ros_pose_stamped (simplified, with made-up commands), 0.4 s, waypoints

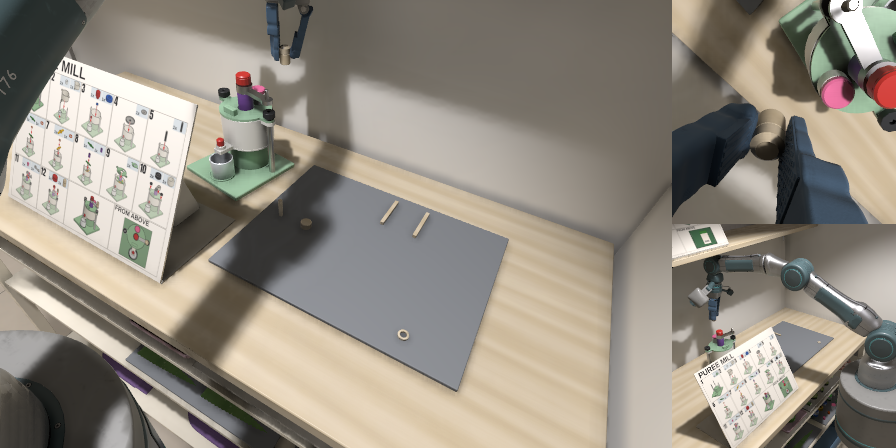R 764 216 247, 10 9 -99, -56 83 2, 20. Base. Camera 113 -322 546, 64 36 -68, 54 -84 6
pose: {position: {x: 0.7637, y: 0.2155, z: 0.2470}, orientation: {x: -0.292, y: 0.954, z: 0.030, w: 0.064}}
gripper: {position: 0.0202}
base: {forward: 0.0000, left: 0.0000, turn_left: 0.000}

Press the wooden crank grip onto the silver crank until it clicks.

pose: {position: {x: 0.7540, y: 0.2140, z: 0.2464}, orientation: {x: -0.292, y: 0.954, z: 0.030, w: 0.064}}
gripper: {position: 0.0110}
base: {forward: -0.0001, left: 0.0000, turn_left: 0.000}
